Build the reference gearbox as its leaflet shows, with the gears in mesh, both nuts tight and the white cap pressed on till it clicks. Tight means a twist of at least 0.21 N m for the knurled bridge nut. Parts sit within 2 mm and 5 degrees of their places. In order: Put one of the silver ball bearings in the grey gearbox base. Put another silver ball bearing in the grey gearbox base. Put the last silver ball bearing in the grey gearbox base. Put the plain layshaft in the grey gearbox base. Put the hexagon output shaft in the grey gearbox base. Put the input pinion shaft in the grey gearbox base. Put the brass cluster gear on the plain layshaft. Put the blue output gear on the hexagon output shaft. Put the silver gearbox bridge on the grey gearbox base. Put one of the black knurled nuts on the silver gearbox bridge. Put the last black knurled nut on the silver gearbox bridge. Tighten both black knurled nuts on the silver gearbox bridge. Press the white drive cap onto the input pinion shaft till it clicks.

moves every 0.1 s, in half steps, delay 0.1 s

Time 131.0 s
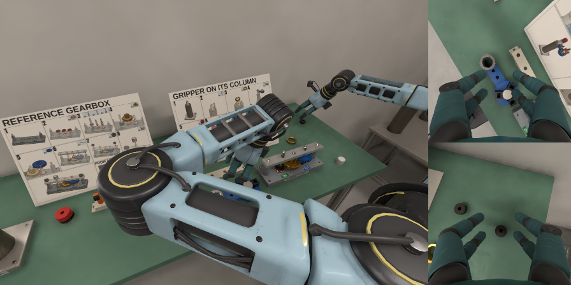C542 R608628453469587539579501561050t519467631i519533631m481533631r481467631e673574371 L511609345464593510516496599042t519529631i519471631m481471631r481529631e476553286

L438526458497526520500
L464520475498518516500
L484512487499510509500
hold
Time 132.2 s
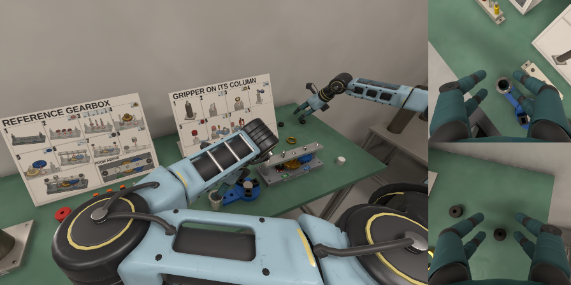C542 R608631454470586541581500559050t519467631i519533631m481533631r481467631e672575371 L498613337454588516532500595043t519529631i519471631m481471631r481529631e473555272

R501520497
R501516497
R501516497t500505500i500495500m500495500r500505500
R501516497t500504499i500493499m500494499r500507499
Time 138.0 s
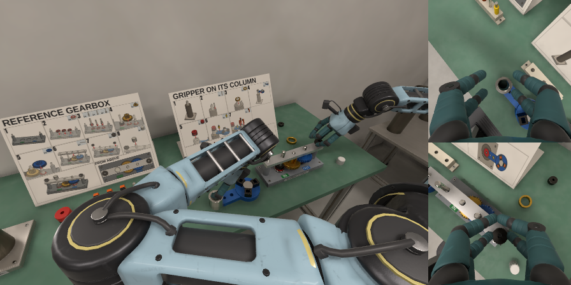C542 R594615388455586525548500588000t519490627i519504625m481519630r481482631e693571361 L498613337454588516532500595043t519529631i519471631m481471631r481529631e473555272

Rt500486503i500521505m500507500r500492500
Rm500508501r500492501
Rm500505501
Rm500502500r500498500
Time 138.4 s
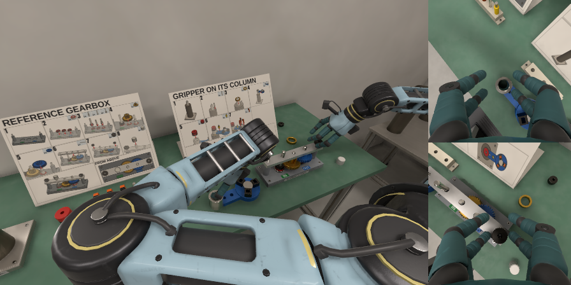C542 R594615388456586525548500588033t519475631i519524631m481525631r481475631e693571361 L499613337454588516532500595043t519529631i519471631m481471631r481529631e473555272

hold
hold
R501476497
R500456504t500493500i500507500m500506500r500494500
R499456539500506500500
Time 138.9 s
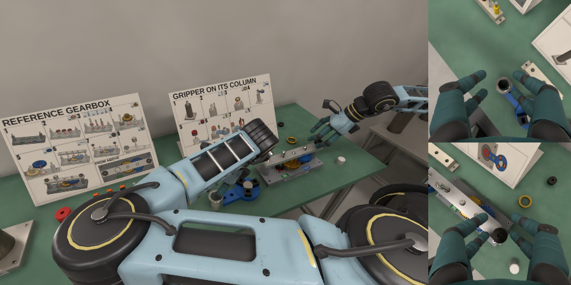C542 R594614388455586525548500588037t519474631i519526631m481527631r481473631e693570361 L499613337454588516532500595043t519529631i519471631m481471631r481529631e473555272

R496472577500512500500
R488494606500516500500e461502526
R479508620500516500500e448508532
R471516626500516500500e437510536
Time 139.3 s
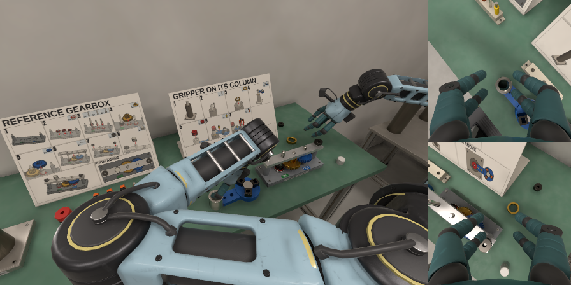C542 R593610401457586527553500585049t519467631i519533631m481532631r481468631e690570364 L499613337454588516532500595043t519529631i519471631m481471631r481529631e473555272

R467520627503518501500
R467522627503518501500
R464526626503518501500
R464532624503518501500
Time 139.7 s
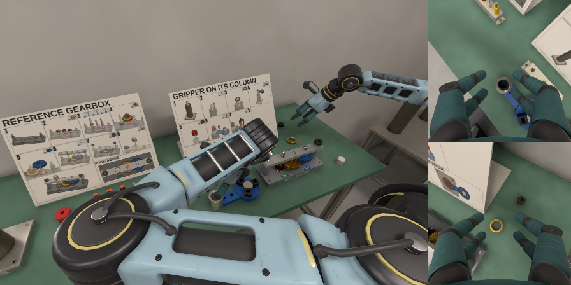C542 R587613422460587530561501579050t519467631i519533631m481533631r481467631e679571370 L498613337454588516532500595043t519529631i519471631m481471631r481529631e473555272

R462538621504518500500
R467548610504518500500
R470556596504518500500
R478558569504518500500
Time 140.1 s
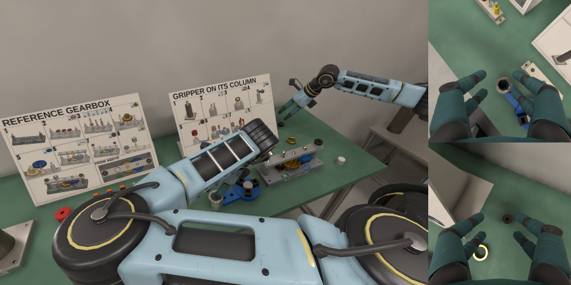C542 R582620441463586533568501573050t519467631i519533631m481533631r481467631e664573374 L498613337454588516532500595043t519529631i519471631m481471631r481529631e473555272

R487554544504518499500
R496538521
hold
R503508501503504501500
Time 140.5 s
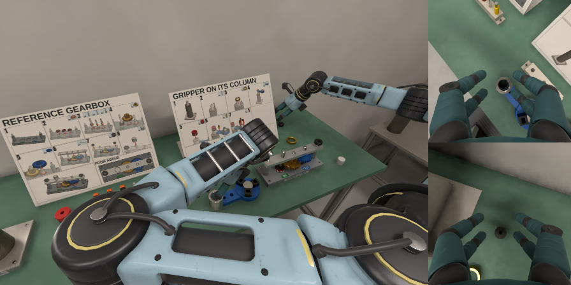C542 R579628449466586537574500567050t519467631i519533631m481533631r481467631e653575375 L498613337454588516532500595043t519529631i519471631m481471631r481529631e473555272

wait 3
R501498497
hold
hold
R501508497
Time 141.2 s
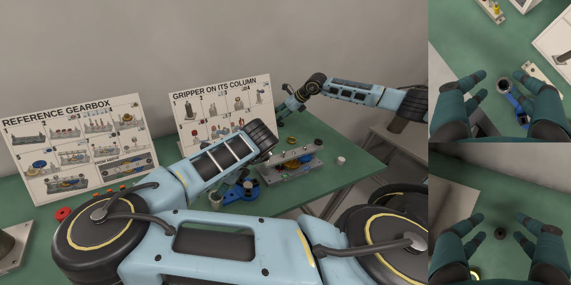C542 R579629449466586538575500566050t519467631i519533631m481533631r481467631e653576375 L498613337454588516532500595043t519529631i519471631m481471631r481529631e473555272

R501518497
R503526497
R503526497
R503524497
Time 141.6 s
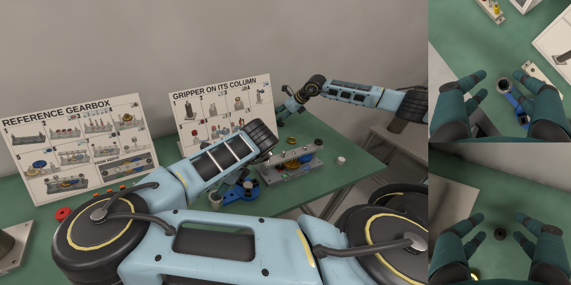C542 R579631449466586538575500566050t519467631i519533631m481533631r481467631e653576374 L498613337454588516532500595043t519529631i519471631m481471631r481529631e473555272

R502520499
R502518499
R501516497t500505500i500495500m500496500r500504500
R501514497
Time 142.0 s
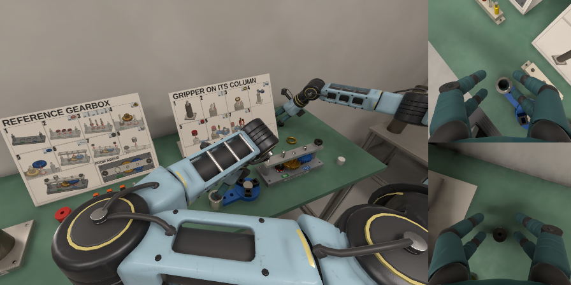C542 R580635449466586538575500566050t519467631i519533631m481533631r481467631e652578374 L498613337454588516532500595043t519529631i519471631m481471631r481529631e473555272

R501514497t500501500i500499500m500499500r500502500
Rt500504500i500492499m500492499r500508499
Rt500504500i500496500m500496500r500504500
R504502499t500511500i500489500m500489500r500512500
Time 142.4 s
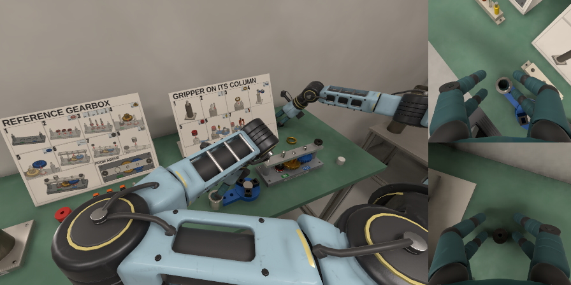C542 R579637449466586538575500566042t519471631i519529631m481529631r481471631e651579373 L498613337454588516532500595043t519529631i519471631m481471631r481529631e473555272

R504502499t500511501i500489501m500490501r500511501
Rt500511500i500489500m500489500r500511500
R501500497t500501499i500497499m500497499r500503499
Rt500503497i500493496m500490496r500510495
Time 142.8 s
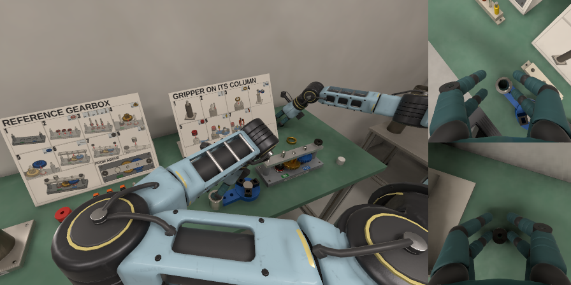C542 R580638449466586538575500566019t519483631i519518631m481520631r481480632e651579373 L498613337454588516532500595043t519529631i519471631m481471631r481529631e473555272

Rt500507495i500486493m500482492r500518491
Rt500511495i500483492m500479491r500522490
Rt500508497i500488494r500521491
Ri500494498
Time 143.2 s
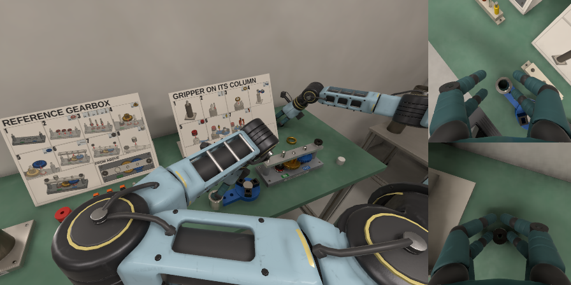C542 R579638449466586538575500566000t519490627i519506626m481519631r481482630e651579373 L498613337454588516532500595043t519529631i519471631m481471631r481529631e473555272

Rt500502500i500497499
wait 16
R501494497
R501474497
R502446499
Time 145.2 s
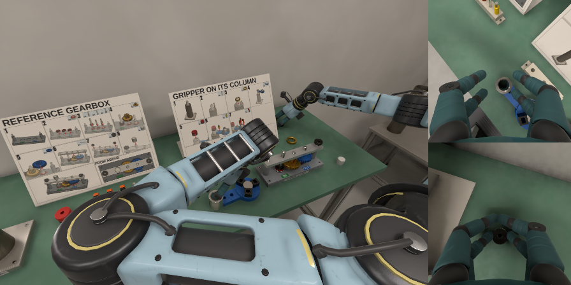C542 R579638449466586538575500566000t519491627i519504625m481519630r481482630e651579373 L498613337454588516532500595043t519529631i519471631m481471631r481529631e473555272

R502410499
R500382496
R503370486500496500500
R501372470500492500500
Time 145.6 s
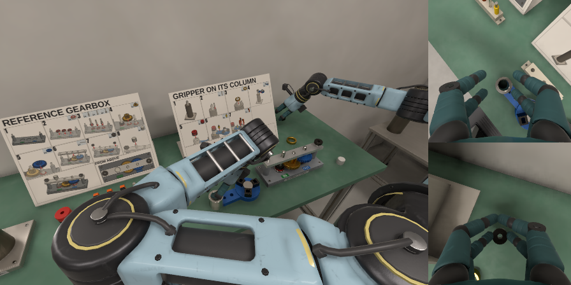C542 R580626449466586538575500566000t519491627i519504625m481519630r481482630e654575375 L498613337454588516532500595043t519529631i519471631m481471631r481529631e473555272

R503394436500488500500
R504420402499484498500
R504448376497480499500
R504464365497478499500
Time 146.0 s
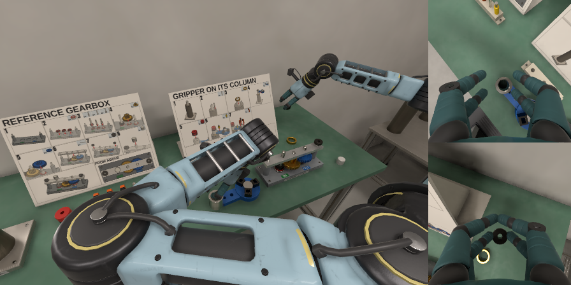C542 R579608441464586537571499570000t519491627i519504625m481519630r481482630e662569376 L498613337454588516532500595043t519529631i519471631m481471631r481529631e473555272

R502478359498478501500
R500484356498478501500
R498490354497478499500
R496492355497478499500
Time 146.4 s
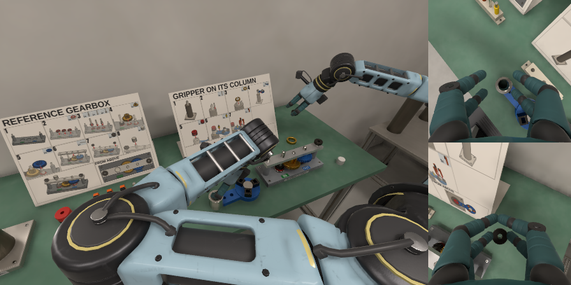C542 R579603419460585533563499578000t519491627i519504625m481519630r481482630e672569373 L498613337454588516532500595043t519529631i519471631m481471631r481529631e473555272

R490496356497478499500
R485500355497476499500
R478502358497476499500
R468504360497478499500
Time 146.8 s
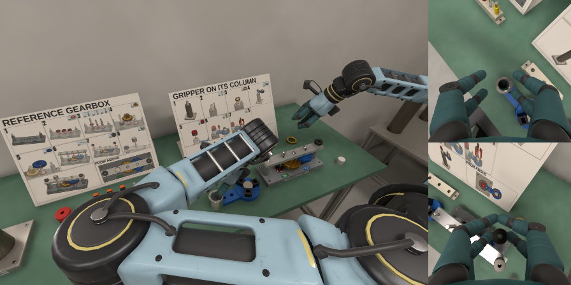C542 R578602396457586528553499585000t519491627i519504625m481519630r481482630e676569372 L498613337454588516532500595043t519529631i519471631m481471631r481529631e473555272

R450508369497478499500
R432510379497478499500
R408514405498478501500
R390518434498478501500
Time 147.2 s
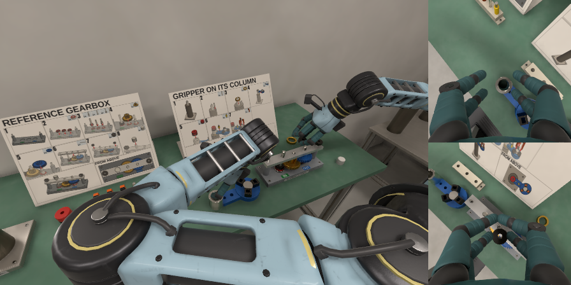C542 R570604375454586522542499591000t519491627i519504625m481519630r481482630e669572373 L499613337454588516532500595043t519529631i519471631m481471631r481529631e473555272

R380522464498478501500
R385526488498478501500
R409532500501480502500
R439532505501482502500
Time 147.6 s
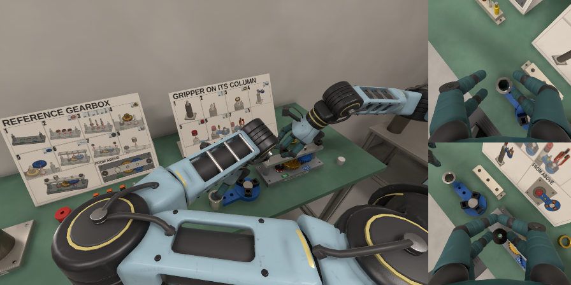C542 R552607367452587516531500595000t519491627i519504625m481519630r481482630e651574375 L498613337454588516532500595043t519529631i519471631m481471631r481529631e473555272

R469524504
R488512503
R496504501 L504498499
hold
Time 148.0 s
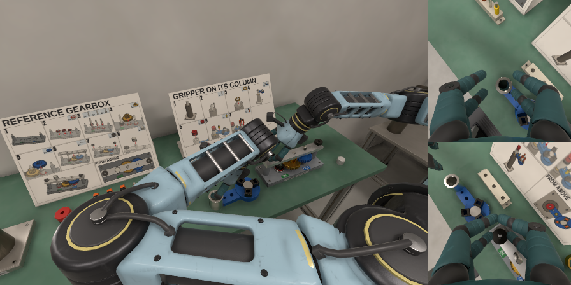C542 R544612367451587512524500597000t519491627i519504625m481519630r481482630e645576374 L498613337454588516532500595043t519529631i519471631m481471631r481529631e473555272

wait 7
R504500499
hold
hold
R504498499
hold
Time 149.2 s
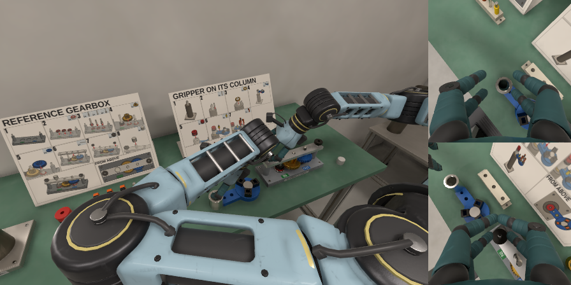C542 R543612368451586512523500597000t519491627i519504625m481519630r481482630e645576374 L498613337454588516532500595043t519529631i519471631m481471631r481529631e473555272

R504500499
R504504500
R504512500
R504518499
R504516499
hold
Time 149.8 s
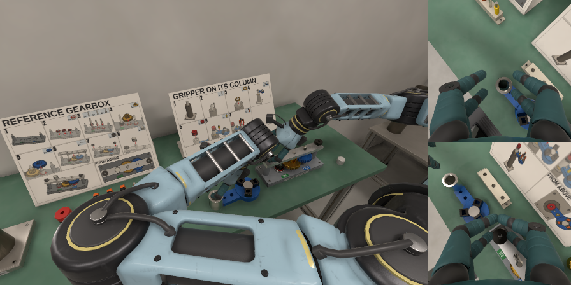C542 R544613368451586512523500597000t519491627i519504625m481519630r481482630e646577374 L498613337454588516532500595043t519529631i519471631m481471631r481529631e473555272

hold
hold
hold
hold
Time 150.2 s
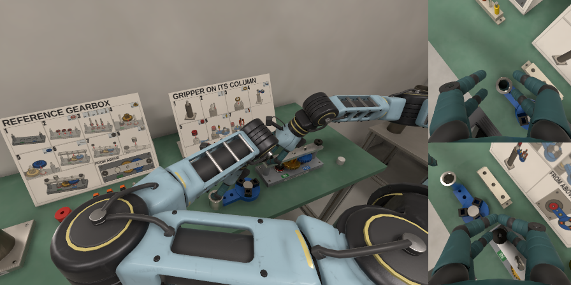C542 R543615368451586512523500597000t519491627i519504625m481519630r481482630e646577374 L498613337454588516532500595043t519529631i519471631m481471631r481529631e473555272

hold
R504500499t500499500i500501500m500484494r500516494
Rt500491502i500511503m500495498r500504498
Rt500484504i500520506m500505501r500494501
Rt500484504i500520506m500507501r500492501
Ri500515503m500508501r500492501
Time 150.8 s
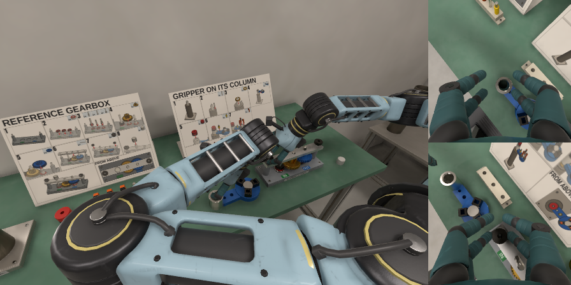C542 R544615368451586512523500597019t519480630i519516629m481521631r481479631e646577374 L498613337454588516532500595043t519529631i519471631m481471631r481529631e473555272

Rm500505500
R502498499i500503500m500502500r500498500
hold
hold
R507474501500492494500 L520496512497500493500t500490500i500510500m500510500r500490500
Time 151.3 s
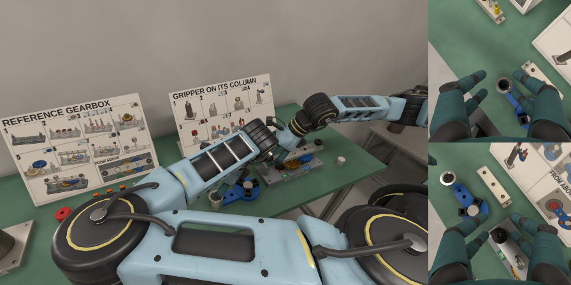C542 R544615368451586512523500597037t519473631i519526631m481527631r481473631e646577374 L498613337454588516532500595043t519529631i519471631m481471631r481529631e473555272

R517450506500486485500t500506500i500495500m500495500r500505500 L540494525493500483500t500495500i500508499m500508499r500492499
R548434517499480477500 L568492542492500475500t500497500i500504500m500503500r500497500e510490569
R581434530500476472500t500506500i500495500m500495500r500505500e511460511 L590488557491500471500t500496500i500505500m500504500r500496500e519488590
R609452540500472468500t500504500i500496500m500495500r500505500e555460513 L605486564491500471500r500497501
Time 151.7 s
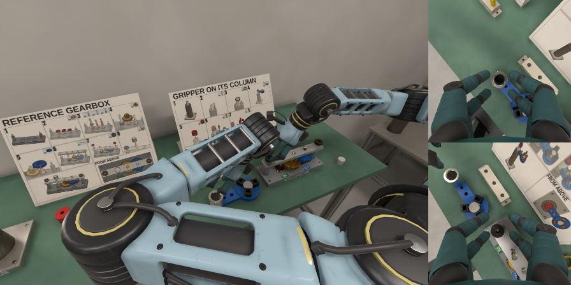C542 R545611368454588510519499598033t519476631i519525631m481525631r481475631e645573375 L502613339459590514532500595030t519523631i519477631m481477631r481523630e474554277

R626474546500470468500t500505498i500494498m500493498r500506498 L614486569491500471500
R634494550499470466500t500501500i500498500m500498500r500503500 L614486569493502471500t500495499i500509498m500508498r500492498
R636508549499472466500m500499500r500501500 L614488569493502471500t500487495i500520492m500520492r500480492
R636516549500472463500 L614492569493500471500t500497500i500505499m500505499r500494499
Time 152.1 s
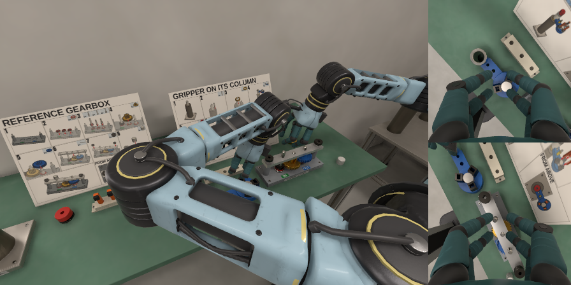C542 R565604376471595504502497600020t519482630i519518630m481518630r481481630e656568377 L521611351475597508532501595021t519519631i519482631m481481631r481519631e479553294

R633524548500472463500 L611498568493500471500t500504502i500494502m500495502r500505502
R626536545500470463500 L602512562493500471500
R611548540499472466500 L589524555493500471500
R578556527499480475500 L560538536
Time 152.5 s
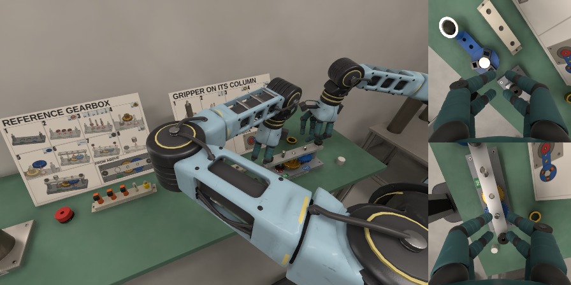C542 R586608383489599501485497599022t519481631i519519631m481519631r481481631e668565375 L539610362491600502532501595017t519517631i519485630m481484630r481515630e488555308

R544556513500488483500 L531542518499500487500
R519540503 L510534504
hold
hold
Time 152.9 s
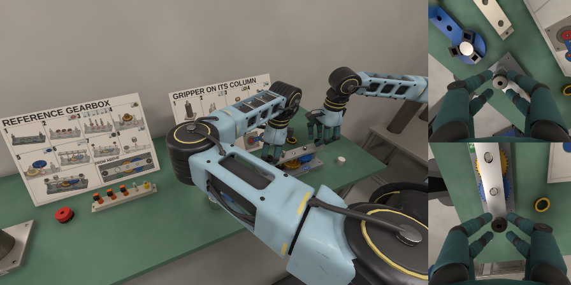C542 R596616387500600500476500597022t519481631i519519631m481519631r481481631e672567374 L547617367500600500532500595022t519519631i519481631m481481631r481519631e493559313

R501502497 L499502498
hold
hold
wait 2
R499500496
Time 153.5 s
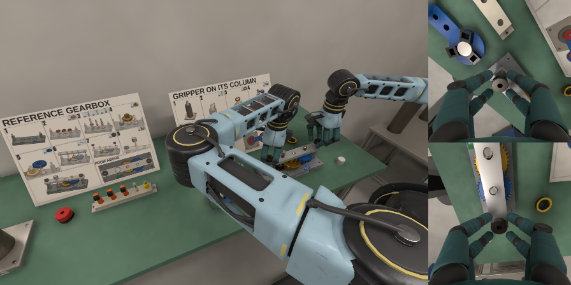C542 R597618387501600500476500597022t519481631i519519631m481519631r481481631e672567374 L547618367500600500532500595022t519519631i519481631m481481631r481519631e492560313

R497500497
hold
hold
hold
R501498497500480500500t500504500i500496500m500497500r500503500 L499498498500456500500t500499500i500501500m500501500r500499500
